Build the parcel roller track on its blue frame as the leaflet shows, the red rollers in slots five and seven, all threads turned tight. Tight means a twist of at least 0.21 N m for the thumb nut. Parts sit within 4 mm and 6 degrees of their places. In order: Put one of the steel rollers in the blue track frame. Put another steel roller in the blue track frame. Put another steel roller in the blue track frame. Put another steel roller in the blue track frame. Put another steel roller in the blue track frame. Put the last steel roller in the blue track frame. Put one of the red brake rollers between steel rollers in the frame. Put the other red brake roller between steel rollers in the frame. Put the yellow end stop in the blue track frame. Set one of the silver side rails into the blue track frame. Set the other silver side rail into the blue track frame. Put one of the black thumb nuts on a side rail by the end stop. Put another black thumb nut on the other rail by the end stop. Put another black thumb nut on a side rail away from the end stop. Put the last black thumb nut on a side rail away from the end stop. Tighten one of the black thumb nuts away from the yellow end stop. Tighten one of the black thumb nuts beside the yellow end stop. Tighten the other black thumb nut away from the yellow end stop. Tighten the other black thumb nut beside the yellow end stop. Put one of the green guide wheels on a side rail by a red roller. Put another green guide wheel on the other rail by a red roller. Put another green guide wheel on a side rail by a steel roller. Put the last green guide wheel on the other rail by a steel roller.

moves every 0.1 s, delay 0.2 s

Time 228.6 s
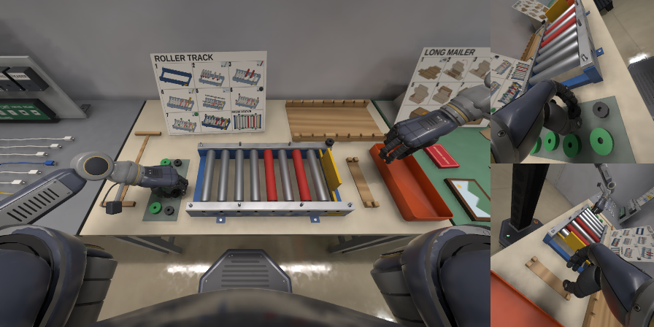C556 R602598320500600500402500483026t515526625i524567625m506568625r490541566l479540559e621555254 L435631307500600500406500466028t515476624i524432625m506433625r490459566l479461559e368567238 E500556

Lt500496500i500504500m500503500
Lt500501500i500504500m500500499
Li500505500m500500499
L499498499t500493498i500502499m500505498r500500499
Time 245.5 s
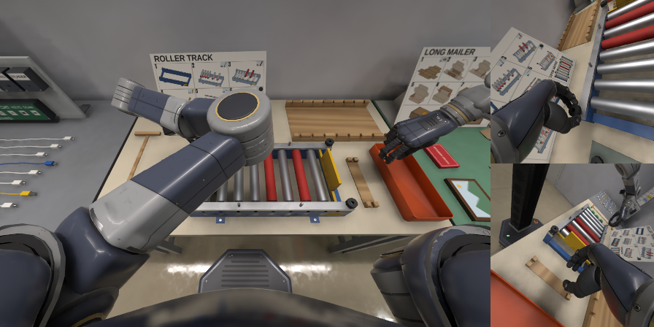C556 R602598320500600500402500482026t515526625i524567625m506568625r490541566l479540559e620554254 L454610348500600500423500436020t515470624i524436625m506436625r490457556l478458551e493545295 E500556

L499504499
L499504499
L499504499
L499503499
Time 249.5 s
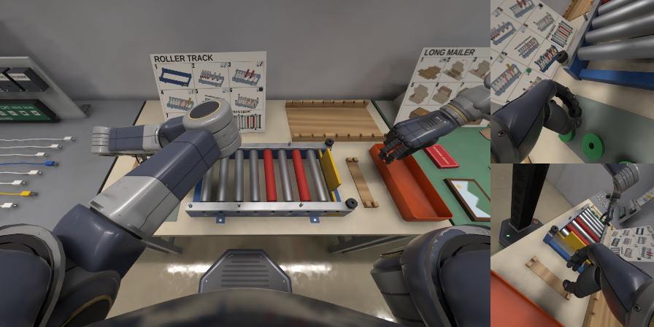C556 R602598320500600500402500482026t515526625i524567625m506568625r490541566l479540559e620555254 L430631338500600500435500424022t515474625i524437626m506436625r490460566l479461559e479557307 E500556

Re501499502 L500472498i499506498m499506498r500500497l501499497e504482498
L502461493500502500500r500500497e508478495
L506455487500505500500r500500497l500500498e508477493
L511457477500510500500t501488497m500507498r500500497l500500498e509476491
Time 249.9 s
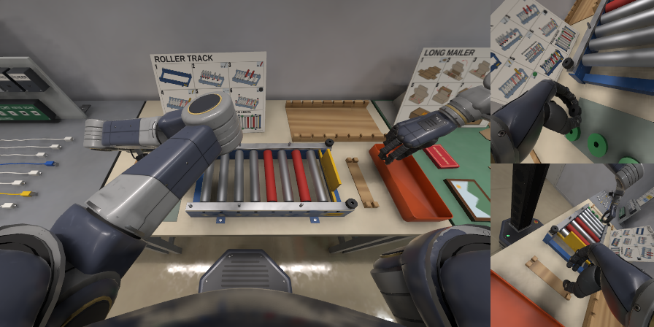C556 R602598320500600500402500482026t515526625i524567625m506568625r490541566l479540559e620554254 L430623338500600500435500424021t516472624i524437625m506436625r490460562l479460556e480552306 E500556

L515464468499513500500t501486496i499507498l500500498e508467488
L518475462499516500500t501484496i499508498m500508497r500499497l500499498e508459484
L520484458500518500500l500499498e512475484
L521490456499519500500e516502487
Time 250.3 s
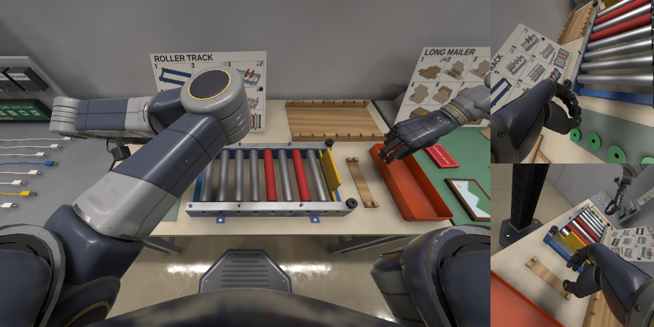C556 R602598320500600500402500483026t515526625i524567625m506568625r490541566l479540559e620554254 L436605327500600500424500435020t516472624i524437625m506436625r491460559l479460553e484540302 E500556

L521493456499519500500t501484495m500509496r499499499l500499499e519510487
L521495457499518499500e520510486
L515497468499514499500e514505489
L506499485r500498499e506502495
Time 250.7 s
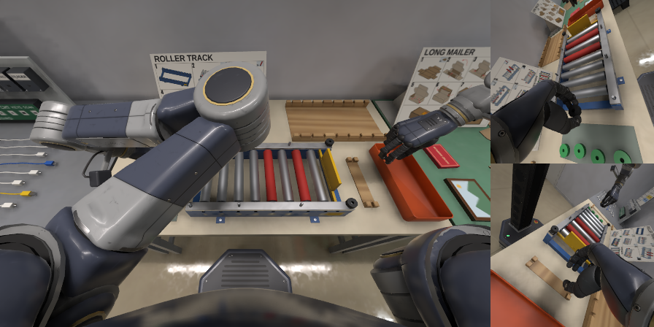C556 R602598320500600500402500482026t515526625i524567625m506568625r490541566l479540559e620554254 L445601308499600501409500458020t515472624i524437625m506437625r490459557l479459551e491536295 E500556

hold
Lt500489497i499505499m499506498
hold
L500500497500499500500
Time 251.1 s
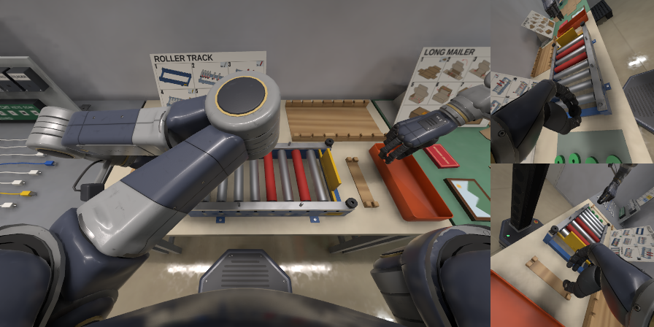C556 R602598320500600500402500483026t515526625i524567625m506568625r490541566l479540559e620554254 L448600303500600500406500467020t515472624i524437625m507437625r490457556l478459551e494537292 E500556

L504503489500494500500e507506494
L508506481500488500500e514511488
L510509477500485500500
L510512477500485500500t501487497i499506498
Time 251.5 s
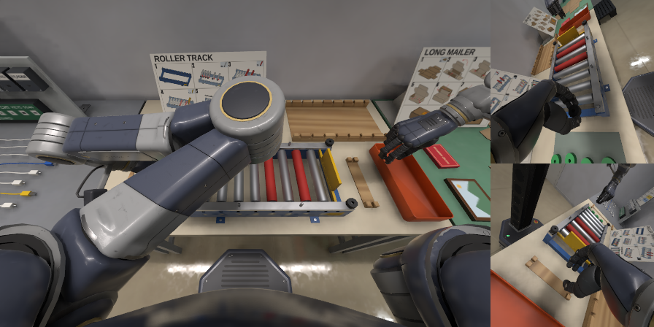C556 R602598320500600500402500482026t515526625i524567625m506568625r490541566l479540559e620554254 L450601299500600500408500461021t515472624i524437626m506436625r490457556l478459551e495538291 E500556

L507516484500490500500t501486496i499507498m500507497
L502517492500495500500t501484496i499508498m500508497e502499497
L500511497t501486496i499507498m500507497e500494499
Lt501484496m500508497
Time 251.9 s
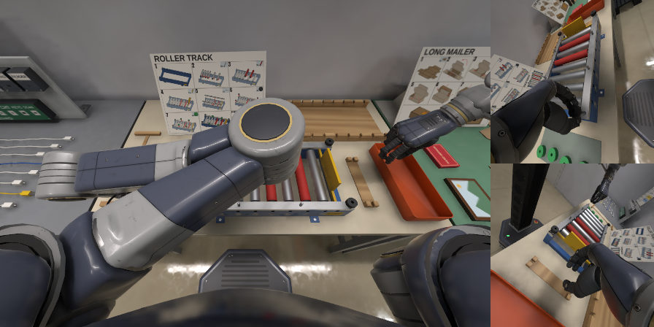C556 R602598320500600500402500483026t515526625i524567625m506568625r490541566l479540559e620554254 L453607292500600500417499445020t515472624i524437625m506437625r490457556l478459551e501542285 E500556

Lt501486496m500507497
Lt501488497i499505498m500506497
hold
Lm500506498
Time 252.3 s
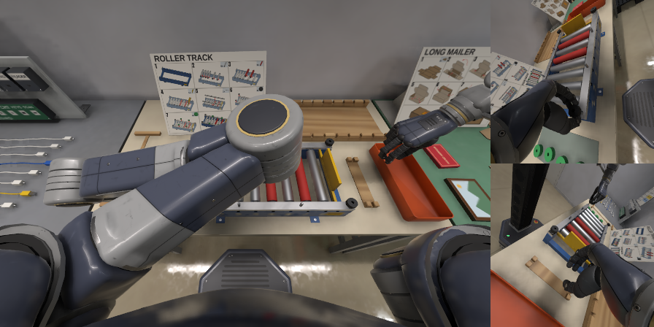C556 R602598320500600500402500482026t515526625i524567625m506568625r490541566l479540559e620554254 L454609292500600500417500444020t515472624i524437625m506437625r490457556l478459551e501540285 E500556

L499501499
L499502499
L499504499
L499504500
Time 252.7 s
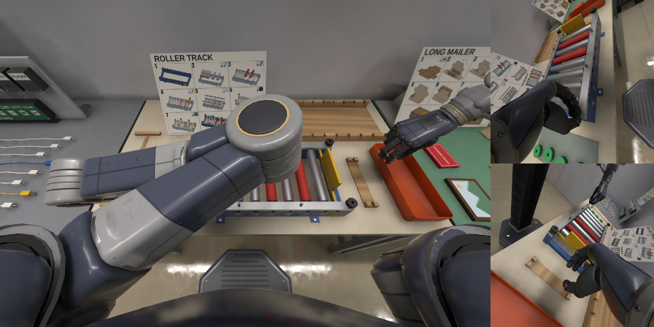C556 R602598320500600500402500483026t515526625i524567625m506568625r490541566l479540559e620554254 L454609292500600500417500444021t515472624i524437625m506436625r490457556l478459551e501540285 E500556

L499504499
L499505499e499495501
L499505499e498493501
L499504499e499497501
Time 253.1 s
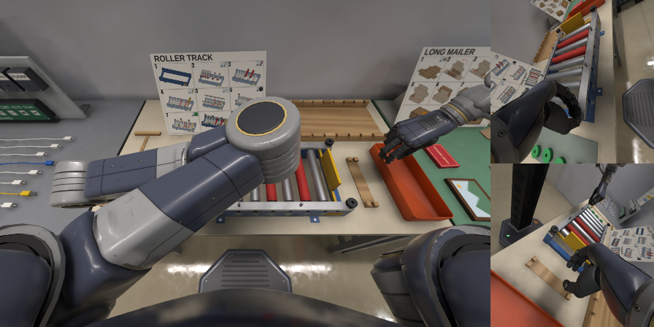C556 R602598320500600500402500482026t515526625i524567625m506568625r490541566l479540559e620554254 L454611292500600500417499444021t515472624i524437625m506436625r490457556l478459551e501541286 E500556

L499503499
hold
hold
L499500499t501490498i499505499m500506498
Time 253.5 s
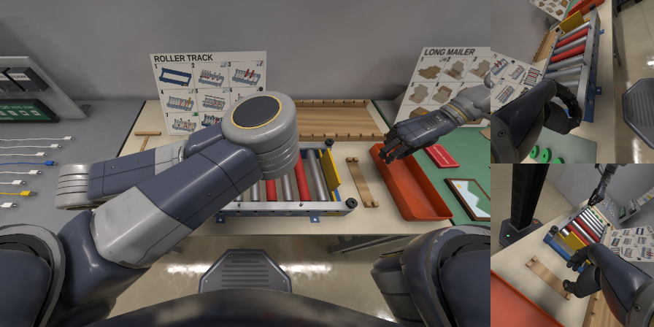C556 R602598320500600500402500482026t515526625i524567625m506568625r490541566l479540559e620554254 L454613292500600500417500444021t515472624i524437625m506436625r490457556l478459551e500540287 E500556

Lt500497499i500502499m500502499
Lt500501500i500499500m500499500
L498498499t500502500i500498500m500498500
L498489499t500503500i500496500m500496500e503503496
L498478501500499500500t500504500i500496500m500496500e506505492
L494473509500497500500t500511500i500487500m500487500r500502504l500501502e502505496
L490474519500497499500t500509500i500489500m500489500r500501504l500502505e496501505
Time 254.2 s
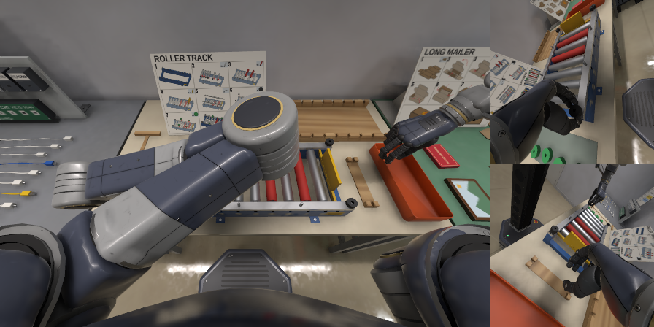C556 R602598320500600500402500483026t515526625i524567625m506568625r490541566l479540559e620554254 L454611292500600500417500444025t515475624i524434625m507434625r490457556l478459551e500541286 E500556

L487479527500497499500r500502507l500501504e493495509
L486484529500497500500e490501511
L488488524r500500503l500500502
L491492516500498500500r500500502
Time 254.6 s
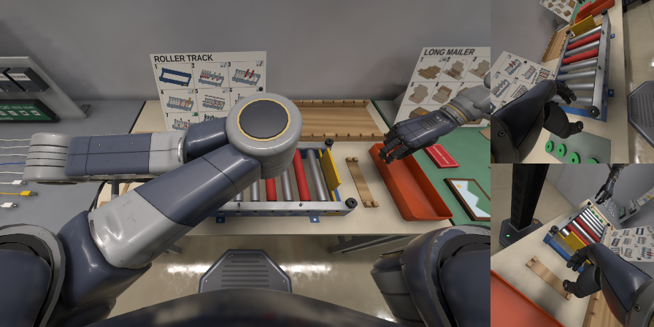C556 R602598320500600500402500483026t515526625i524567625m506568625r490541566l479540559e620554254 L450600300500600500420500441047t515484624i524423625m507422625r490459560l478460555e499540287 E500556

L495495507r500500502
L498498501l500500502
Lr500500502
hold
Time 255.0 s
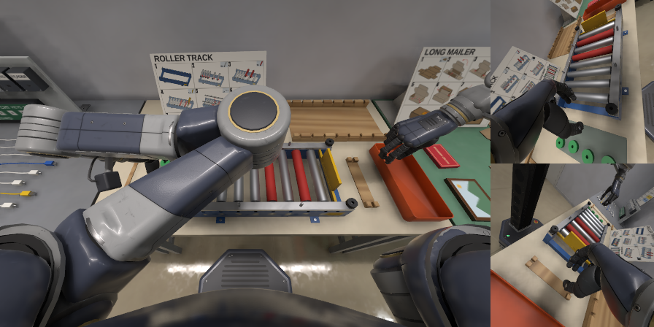C556 R602598320500600500402500483026t515526625i524567625m506568625r490541566l479540559e620554254 L447596307500600499421500438048t515485624i524422625m507421625r490459564l478460557e497541290 E500556

L497500501501500501500l501500501
L485498510505500507500e497496501
L472496519508499513500e496495503
L467494523509498515500l500501501e497496503
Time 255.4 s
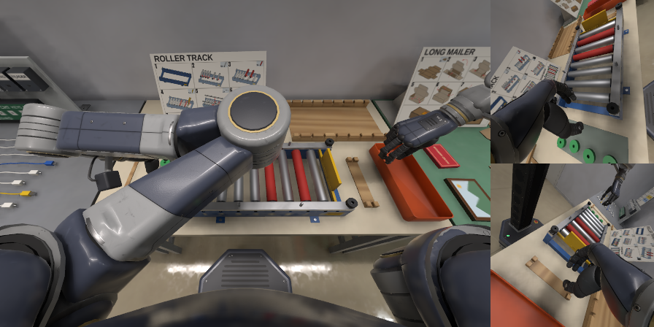C556 R602598320500600500402500482026t515526625i524567625m506568625r490541566l479540559e620554254 L446596308498600501421499438048t515485624i524422625m507421625r490459566l478460559e497541290 E500556

L466491523510498516500e497503504
L467488522510499516500e497514507
L467487522509499517500
L467485522509498517500
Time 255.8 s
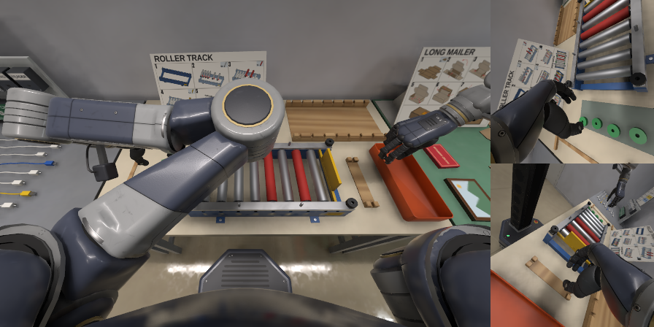C556 R602598320500600500402500482026t515526625i524567625m506568625r490541566l479540559e620554254 L431593319475596515424490436048t515485624i524422625m507421625r490459566l478461560e495540292 E500556

L468482521509499516500
L469480520509499516500
L469478519509499517500e495508505
L471476519508499517500e496507504
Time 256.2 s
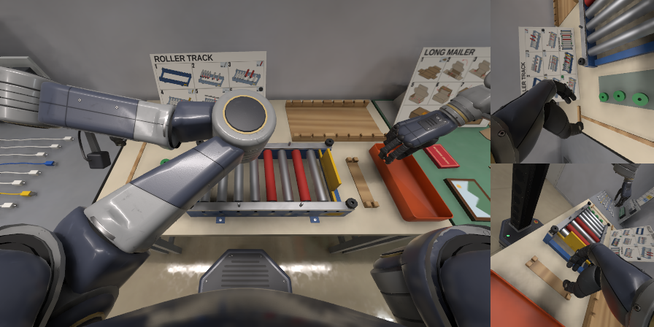C556 R602598320500600500402500483026t515526625i524567625m506568625r490541566l479540559e620554254 L416585330452584526429480433048t515485624i524422625m507421625r490459566l478461560e492546296 E500556

L472475518508499517500e497509504
L474473518508500517500e496511505
L475471517508500517500e495509505
L477470517508499517500e495509504
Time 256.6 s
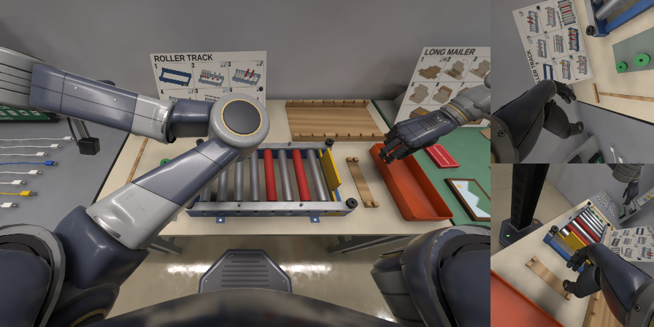C556 R602598320500600500402500482026t515526625i524567625m506568625r490541566l479540559e620554254 L403573339432565534436471429048t515485624i524422625m507421625r490459566l478461560e490549298 E500556

L479468516508499517500e495510504
L481467516507500518500e496510504
L483467515507500518500e494511504
L486466515507500518500e495510503
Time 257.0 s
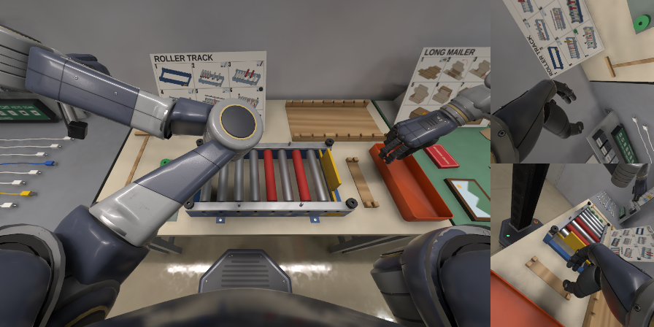C556 R602598320500600500402500483026t515526625i524567625m506568625r490541566l479540559e620554254 L393559347418542540445464424048t515485624i524422625m507421625r490459566l478461560e488553301 E500556

L488465515507500517500
L490464515507501517500
L493464515507501518500
L496464515507501518500e494511503
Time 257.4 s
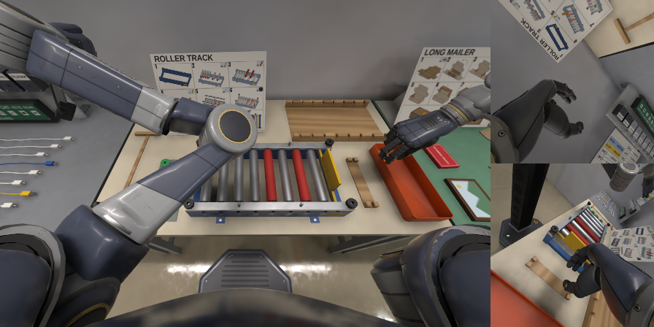C556 R602598320500600500402500483026t515526625i524567625m506568625r490541566l479540559e620554254 L387542355411515542456459420048t515485624i524422625m507421625r490459566l478461560e485557303 E500556

L499465515507501518500e495510502
L502465515507501518500e492515503
L504466515506501517500e482525507
L507468515506502517500e479529507
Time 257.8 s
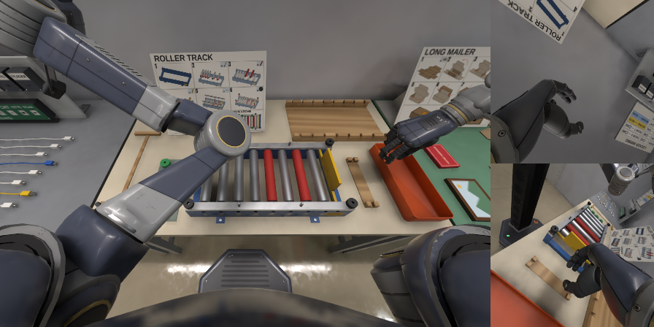C556 R602598320500600500402500482026t515526625i524567625m506568625r490541566l479540559e620554254 L386525362411486544466456417048t515485624i524422625m507421625r490459566l478461560e482561304 E500556

L509469516506502518500e477527506
L513470517506502518500e473528505
L516473517506503518500e469528504
L519476518506503518500e467526503
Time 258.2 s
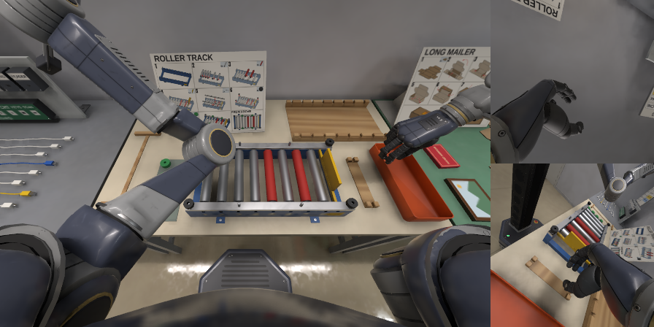C556 R602598320500600500402500483026t515526625i524567625m506568625r490541566l479540559e620554254 L390510370420459543476456413048t515485624i524422625m507421625r490459566l478461560e474572307 E500556

L521479519506503518500e472522501
L524483520505504518500e473519500
L526486520505505517500e469518499
L525490518506506514500e470516498
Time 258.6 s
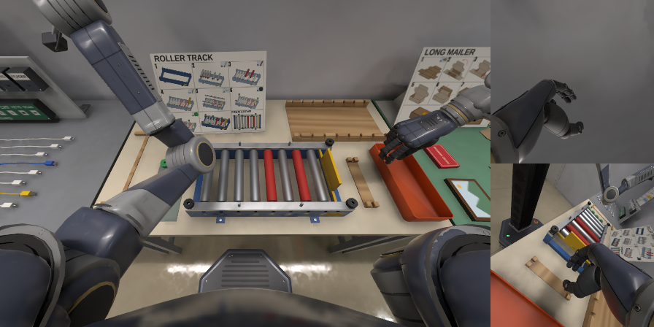C556 R602598320500600500402500482026t515526625i524567625m506568625r490541566l479540559e620554254 L400499378436436542484458411048t515485624i524422625m507421625r490459566l478461560e461582308 E500556

L521491512507507510500
L510487499508508502500
L500482488508511493500
L498480482508513490500
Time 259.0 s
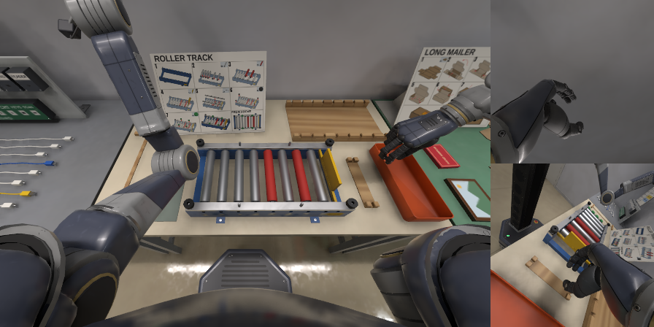C556 R602598320500600500402500483026t515526625i524567625m506568625r490541566l479540559e620554254 L411494385452422540482464408048t515485624i524422625m507421625r490459566l478461560e450588308 E500556

L501483482507514490500
L504485483506514490500
L506487485505515491500
L510491486503516492500e500495502
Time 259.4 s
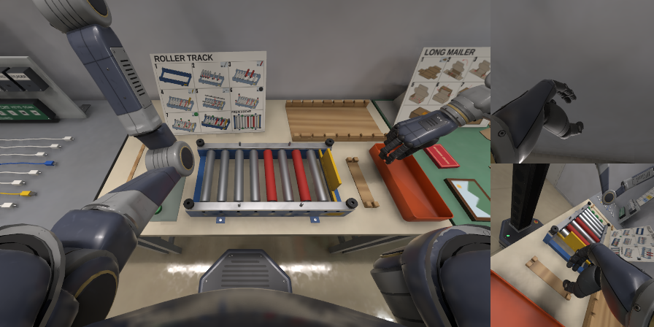C556 R602598320500600500402500482026t515526625i524567625m506568625r490541566l479540559e620554254 L412486379448425541460478411048t515485624i524422625m507421625r490459566l478461560e447587309 E500556

L513494486501516492500
L516497487500517492500
L518501488498517493500
L519505489496516494500
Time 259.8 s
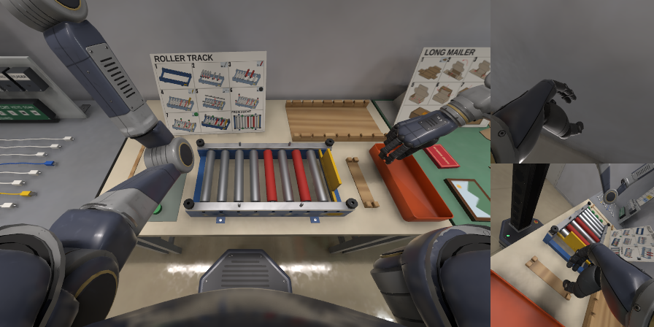C556 R602598320500600500402500482026t515526625i524567625m506568625r490541566l479540559e620554254 L418483373450430551438488423048t515485624i524422625m507421625r490459566l478461560e447585310 E500556

L521509490494516494500
L521514491493516494500e508500499
L520516492492514495500
L512510496494508497500
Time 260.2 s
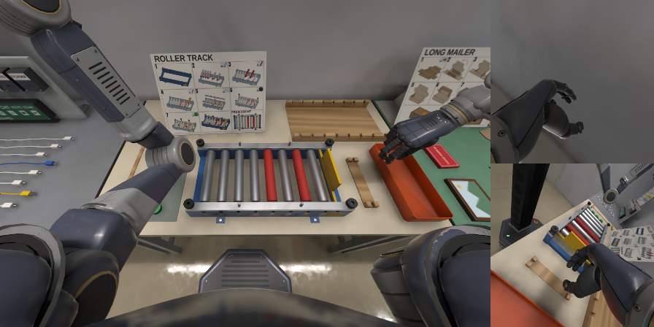C556 R602598320500600500402500482026t515526625i524567625m506568625r490541566l479540559e620554254 L427486370459439567419490442048t515485624i524422625m507421625r490459566l478461560e448584310 E500556

L502503498
hold
hold
hold
hold
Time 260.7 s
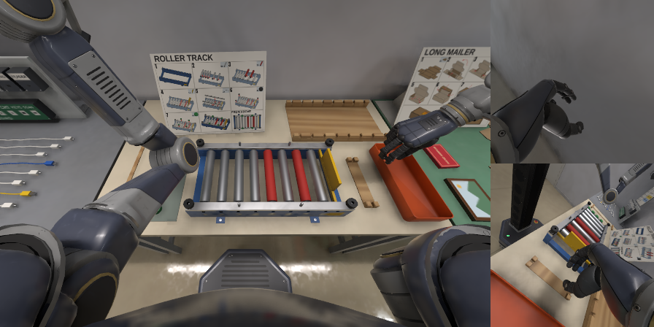C556 R602598320500600500402500483026t515526625i524567625m506568625r490541566l479540559e620554254 L432490369464445575414490451048t515485624i524422625m507421625r490459566l478461560e450584310 E500556

L499499498501501500500
L500496496
L501492492502502499500e493499501
L505488487503504499500e486499502
L508485483504506500500e480497503
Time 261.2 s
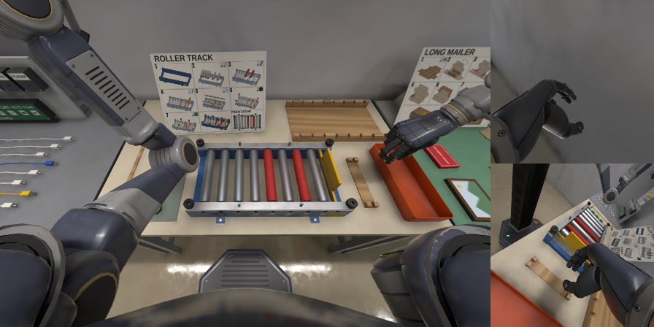C556 R602598320500600500402500482026t515526625i524567625m506568625r490541566l479540559e620554254 L433489368465444575413490452048t515485624i524422625m507421625r490459566l478461560e450584310 E500556

L512483479504507500500e475496503
L517484476503509500500e469495501
L523487474502512502500e465495500
L528493474500513503500e460494498
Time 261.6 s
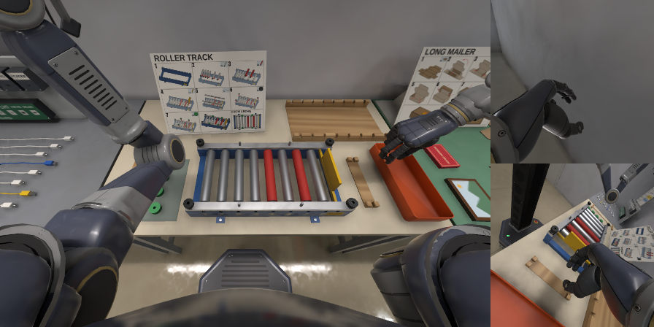C556 R602597320500600500402500482026t515526625i524567625m506568625r490541566l479540559e620554254 L438482360471441575409493460048t515485624i524422625m507421625r490459566l478461560e442582311 E500556

L532502475497514504500e456493494
L536513477493515505500e453492490
L537527480488515507500e449491485
L536541483482515508500e449490481
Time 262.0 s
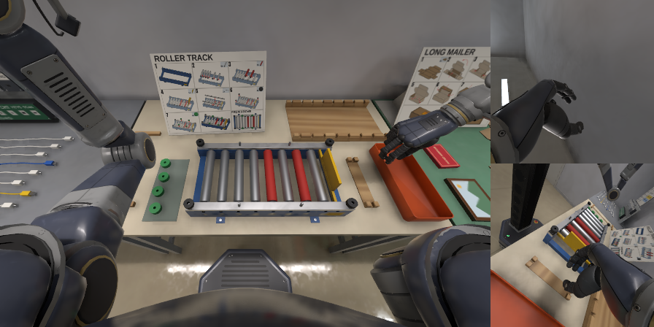C556 R602598320500600500402500483026t515526625i524567625m506568625r490541566l479540559e620554254 L452482350490442581403488479048t515485624i524422625m507421625r490459566l478461560e425580310 E500556

L532554487476513507500e450489477
L525568489470510507500e450488472
L516579488465507506500e452488467
L505586485461503504500e455488462
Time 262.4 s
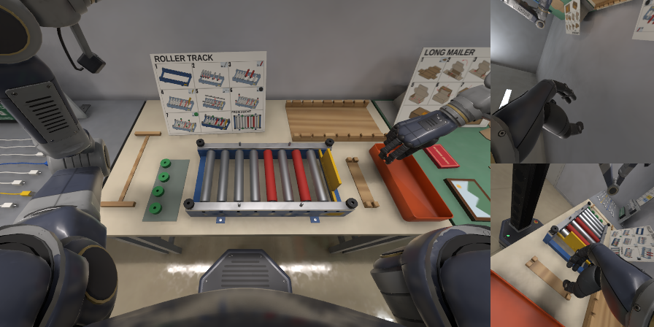C556 R602598320500600500402500483026t515526625i524567625m506568625r490541566l479540559e620554254 L469503344512469594403476504048t515485624i524422625m507421625r490459566l478461560e403575302 E500556

L495590481458499503500e458487458
L487589475457495501500e464487456
L482584468456492499500e470488456
L479577462456489498500e476486457
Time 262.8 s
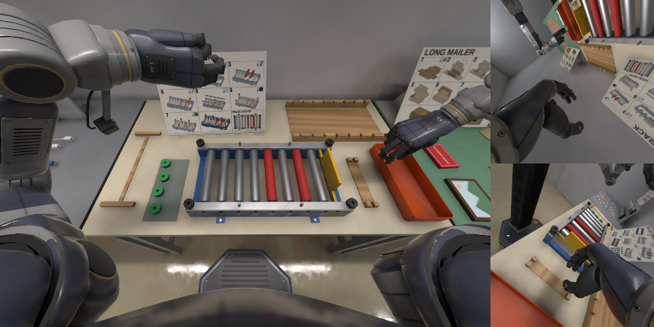C556 R602598320500600500402500483026t515526625i524567625m506568625r490541566l479540559e621554254 L470544337514528595405478520048t515485624i524422625m507421625r490459566l478461560e383570286 E500556

L478568457457487498500e479487458
L479557455460485497500e485487461
L482545455463484496500e489490465
L486535456467485496500e492490468
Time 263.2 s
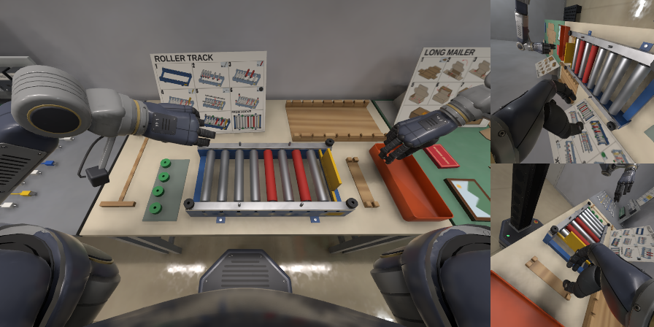C556 R602598320500600500402500483026t515526625i524567625m506568625r490541566l479540559e621554254 L461579319501580560401493512048t515485624i524422625m507421625r490459566l478461560e371565266 E500556

L490526461472487496500e494492472
L493519467477489497500e495492476
L495513474482491498500e498494484
L497507481487493498500e499494488
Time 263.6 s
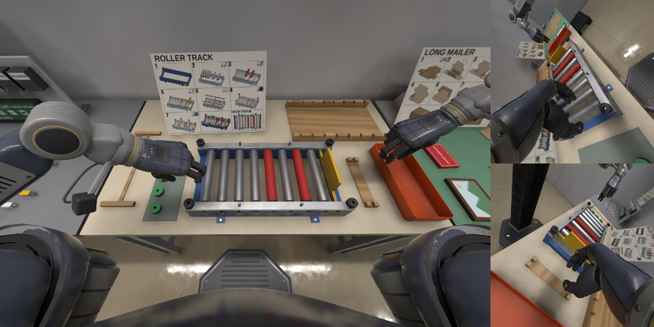C556 R602597320500600500402500483026t515526625i524567625m506568625r490541566l479540559e621554254 L455594299499599517400500491048t515485624i524422625m507421625r490459566l478461560e367560251 E500556

L498504489493496499500e500497494
L499501496
hold
hold
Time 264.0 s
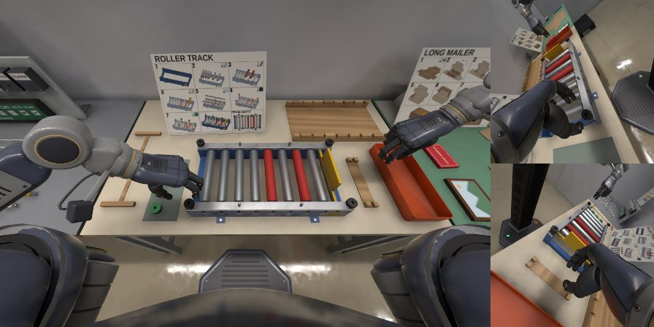C556 R602598320500600500402500482026t515526625i524567625m506568625r490541566l479540559e621554254 L454598292500600500402500482048t515485624i524422625m507421625r490459566l478461560e367559245 E500556

hold
hold
R492499492500492500500t500496500i500505500m500504500e500492500 L500510499
R485499486500484500500t500489500i500511500m500511500e500488500 L500520499
R483499484500481500500e499482500 L499524498
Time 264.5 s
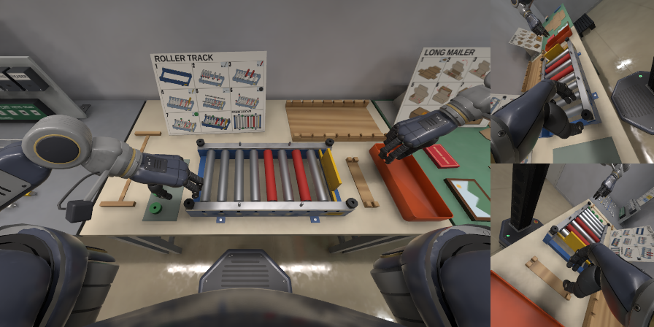C556 R602598320500600500402500481026t515526625i524567625m506568625r490541566l479540559e620554254 L454598292500600500402500483048t515485624i524422625m507421625r490459566l478461560e366559245 E500556

R482499484500481500500i500507500e499484500 L499524498
R482499484500481500500e498483502 L500522499500500500500
R483499484500481500500e498485502 L500519499
R483500484500481500500e497486504 L500511499
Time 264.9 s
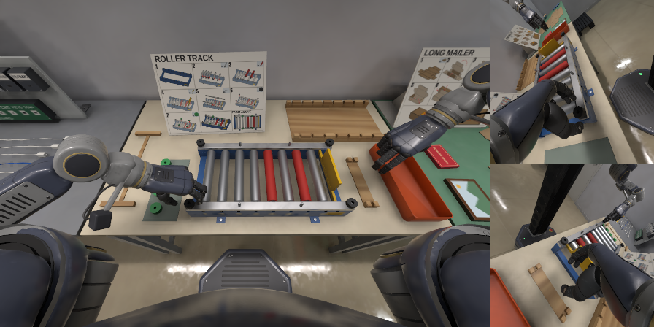C556 R595598313500600500411500454047t515516625i524578625m506578625r490541566l479540559e620548254 L454609292500600500402500483048t515485624i524422625m507421625r490459566l478461560e367564243 E500556

R483499484500481500500e496482504 L500503499
R483499484500481500500e497487503
R483499484500481501500e498495505
R483499484499481501500e499498504
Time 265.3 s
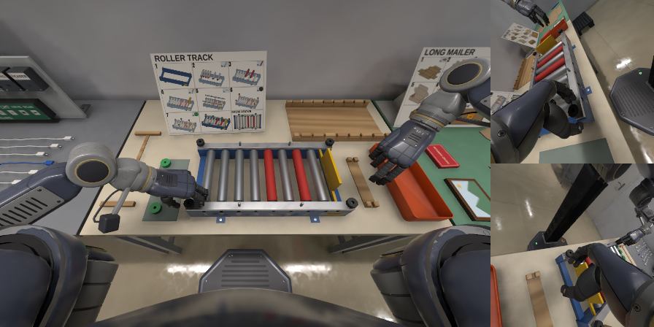C556 R587597307501600501429501430048t515515625i524578625m506579625r490541566l479540559e619540255 L454613291500600500402500483048t515485624i524422625m507421625r490459566l478461560e367566243 E500556

R483499484500481500500e498498506
R483499485500481500500e498498507
R483500484500482500500
R483503484500482500500
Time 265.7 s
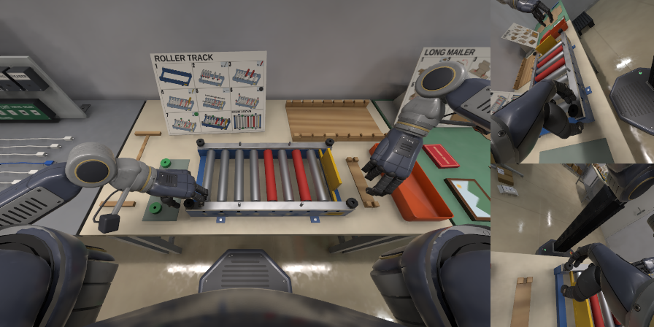C556 R580597300500600501452501412048t515515625i524578625m506579625r490541566l479540559e618538256 L454613292500600500402500483048t515485624i524422625m507421625r490459566l478461560e367566243 E500556

R484507485499482500500
R486515487499484500500e497500512
R489523490500489500500e497500511
R494523494500494500500e498500508
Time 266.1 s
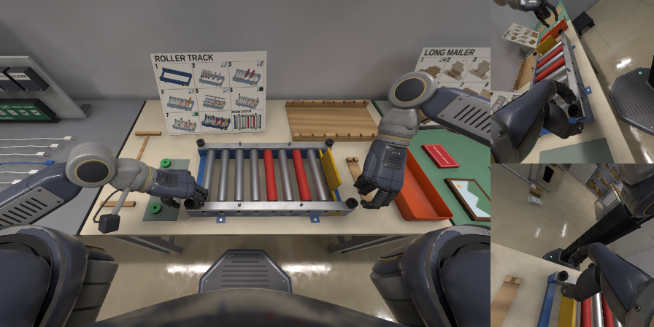C556 R572600294500600500478500402048t515515625i524578625m506579625r490541566l479540559e618539260 L454613292500600500402500483048t515485624i524422625m507421625r490459566l478461560e367566243 E500556

R499520498e500502504
R501517499e500507504
R500514499e500507504
R500508499
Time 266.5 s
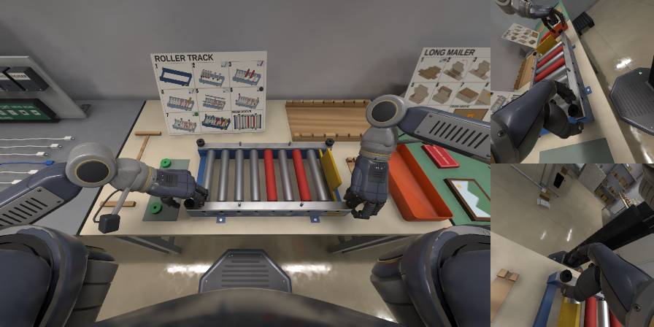C556 R570610292500600500486500401048t515515625i524578625m506579625r490541566l479540559e617539264 L454613292500600500402500483048t515485624i524422625m507421625r490459566l478461560e367566243 E500556

hold
hold
hold
hold
hold
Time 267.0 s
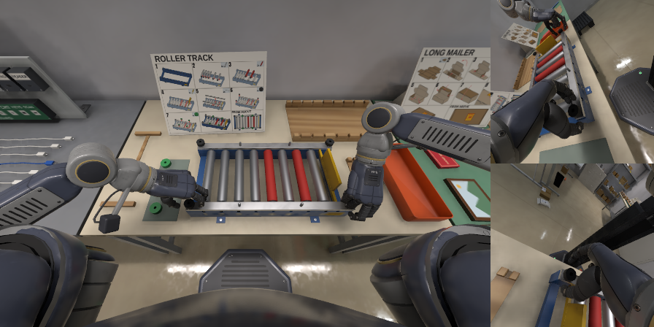C556 R570613292500600500486500401048t515515625i524578625m506579625r490541566l479540559e617541265 L454613291500600500402500483048t515485624i524422625m507421625r490459566l478461560e367566243 E500556

L501499500
hold
hold
hold
R503499488 L509500505
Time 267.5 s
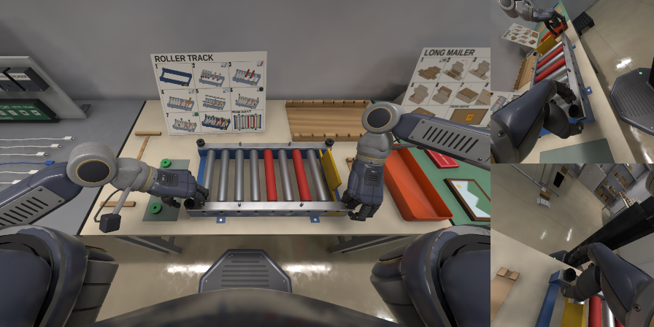C556 R570613292500600500486500401048t515515625i524578625m506579625r490541566l479540559e617541264 L455613292500600500402500483048t515485624i524422625m507421625r490459566l478461560e367566243 E500556

R506499478 L518500511
R505500479 L518500511
R503500483 L515499507500500499500t500497500
R499500485t500508500e502497491 L513499501t501492500
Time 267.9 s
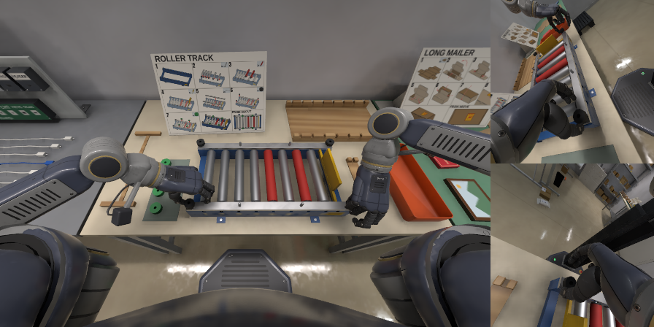C556 R572613286500600500486500401054t515510625i524578625m506579625r490541566l479540559e618541260 L459613295499600500401499483053t514490624i524422625m507421625r490459566l478461560e368566251 E500556

R495500485t498511499e500498496 L513499495t503490500
R490500488t495513499e501499499 L512499490t505489500
R487500493t492514499e499502507 L508499487t508490500
R486499500500499501500t490509499e498502512 L502500485t510494500
